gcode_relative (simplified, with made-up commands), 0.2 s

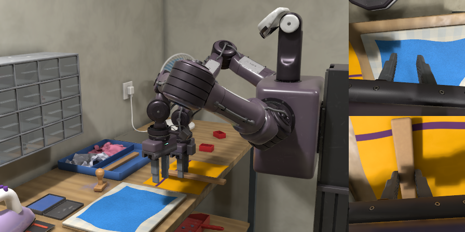R 406 -18 854, 0 0 -100, -8 -100 0, 27. L 380 231 939, -1 0 -100, 22 97 0, 34. Base. Camera -99 1254 1405, 38 -89 -24, -92 -39 -1

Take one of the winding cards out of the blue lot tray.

T1 G91 G1 X-0.5 Y0.0 Z-4.5 A0.1 B-0.3 C0.9 S24.7
